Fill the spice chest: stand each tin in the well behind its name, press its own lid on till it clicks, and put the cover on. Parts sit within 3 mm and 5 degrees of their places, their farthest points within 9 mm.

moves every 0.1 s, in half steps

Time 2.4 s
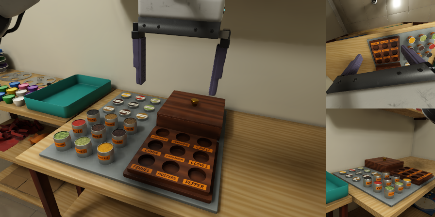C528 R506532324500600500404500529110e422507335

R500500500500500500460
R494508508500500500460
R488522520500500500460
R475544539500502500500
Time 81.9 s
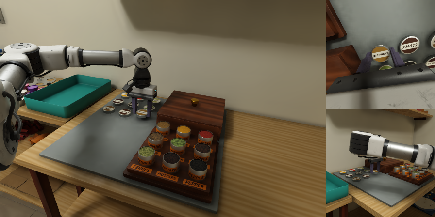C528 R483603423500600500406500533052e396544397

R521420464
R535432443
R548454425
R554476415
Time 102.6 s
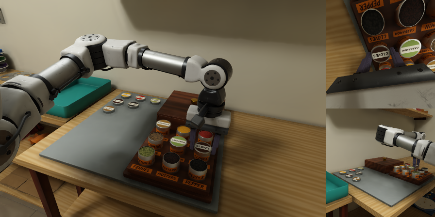C528 R533596360501600500406501533052e450536396

hold
R500512500
R500504500500500502513
R500502500
hold
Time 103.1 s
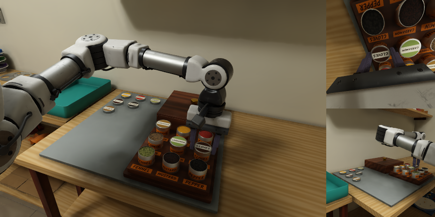C528 R533596360500600500406500533052e450536396

hold
hold
hold
R500498498
hold
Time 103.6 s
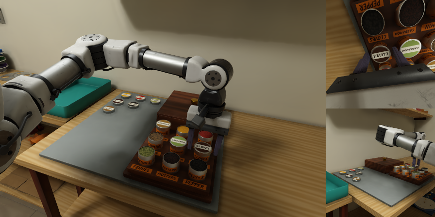C528 R533596360500600500406500533065e450536396

R500500500
hold
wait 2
R498480502
R494460508
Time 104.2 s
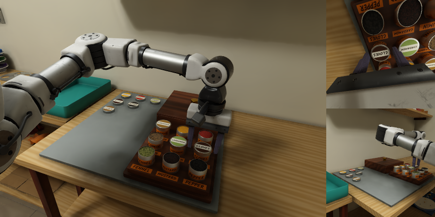C528 R533593360500600500405500533065e450535395

R481450530
R465454553
R450472573
R442492583
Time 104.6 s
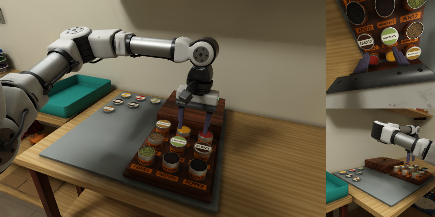C528 R524586373500600500405500533065e440531397

R440500589
R440502589
R440500589
R440500589500500500500
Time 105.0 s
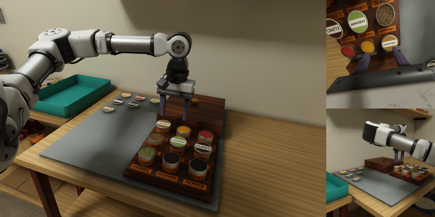C528 R512586390500600500406500533065e423534399

R440500589
R440500589
R440502589
R440504589
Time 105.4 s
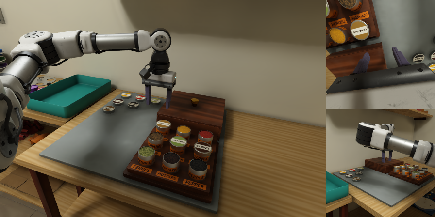C528 R499586409500600500406500533065e409536399

R440506589
R440508589
R440512587
R442518587
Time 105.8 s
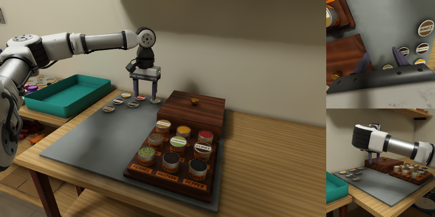C528 R483588430500600500406500533065e401539398

R442526585
R446534581
R452548571
R463560557
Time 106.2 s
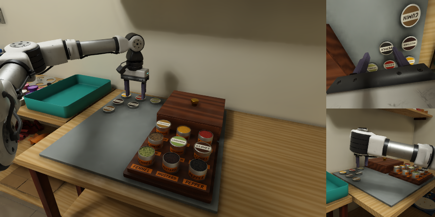C528 R472597447500600500406500533065e397543397

R477552533
R490538514
R498518504
R500506500
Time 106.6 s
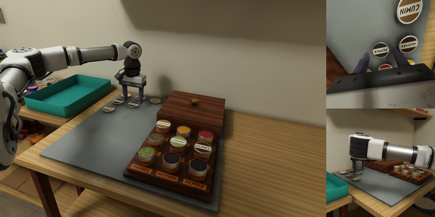C528 R470604450500600500406500533065e396548397

hold
hold
R500512498
R500526498
R500528500
